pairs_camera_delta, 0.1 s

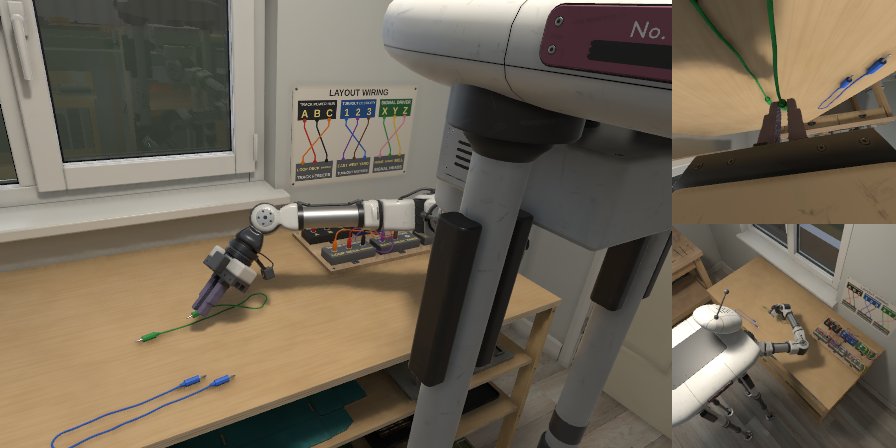R -275 171 920, -56 81 -16, 68 35 -64, 11. Base. Camera 616, 7 -91 -41

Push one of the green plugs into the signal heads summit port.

position x=+51 y=-28 z=+14 rotation rx=+4.5 ry=-0.1 rz=-5.3 grip=-11 | base forward=+0 left=+0 turn_left=+0.0
